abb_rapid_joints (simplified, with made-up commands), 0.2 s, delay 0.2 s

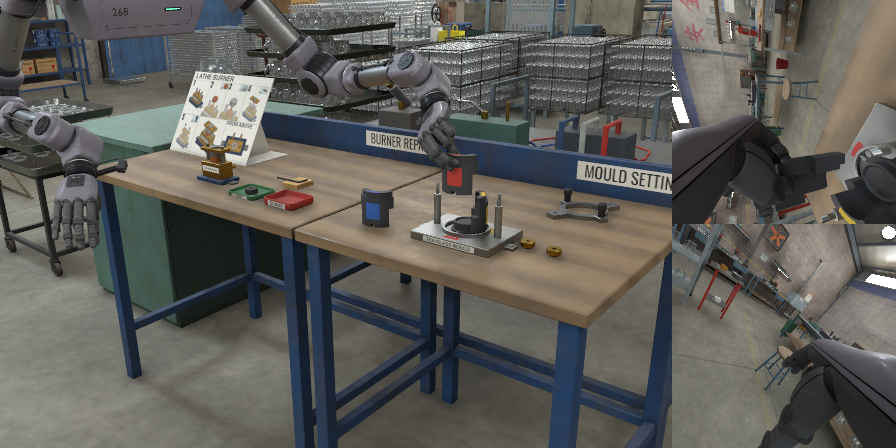R joints -42 12 130 150 45 -131, 282 -264 92, 26 -14 -95, 87 -40 30, 96, tips 15 -12 123, 26 105 124, 5 106 125, -16 106 122, -40 102 103. L joints 17 33 83 71 -58 -109, 611 415 182, 72 13 -68, -18 98 0, 11, tips 16 -35 123, 22 -62 125, 5 -61 125, -12 -43 56, -28 -40 51. Torso joints 577. Base. Camera 1571 -643 552, -75 57 -33, 62 79 -4
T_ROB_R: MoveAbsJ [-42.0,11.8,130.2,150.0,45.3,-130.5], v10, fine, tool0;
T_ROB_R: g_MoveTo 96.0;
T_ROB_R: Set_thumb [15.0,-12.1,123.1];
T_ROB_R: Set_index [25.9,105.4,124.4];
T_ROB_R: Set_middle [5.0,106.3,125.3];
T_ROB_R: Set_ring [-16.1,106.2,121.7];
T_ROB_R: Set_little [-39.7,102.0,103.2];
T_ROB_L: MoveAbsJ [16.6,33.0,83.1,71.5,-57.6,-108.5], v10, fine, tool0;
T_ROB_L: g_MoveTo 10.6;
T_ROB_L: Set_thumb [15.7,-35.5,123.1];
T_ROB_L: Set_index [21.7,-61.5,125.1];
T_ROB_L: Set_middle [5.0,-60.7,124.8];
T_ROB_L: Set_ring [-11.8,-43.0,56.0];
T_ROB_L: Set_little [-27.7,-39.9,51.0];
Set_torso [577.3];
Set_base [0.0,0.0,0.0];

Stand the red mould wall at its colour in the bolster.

T_ROB_R: MoveAbsJ [-42.0,11.8,130.1,150.1,45.2,-130.5], v10, fine, tool0;
T_ROB_L: MoveAbsJ [17.5,30.7,77.4,72.4,-56.3,-114.4], v150, fine, tool0;
T_ROB_L: g_MoveTo 0.0;
T_ROB_L: Set_thumb [19.4,-66.6,108.1];
T_ROB_L: Set_index [19.7,-42.4,117.0];
T_ROB_L: Set_middle [5.0,-43.8,115.9];
T_ROB_L: Set_ring [-11.7,-43.1,56.0];
T_ROB_L: Set_little [-27.5,-40.0,50.9];
Set_base [0.0,0.1,0.0];
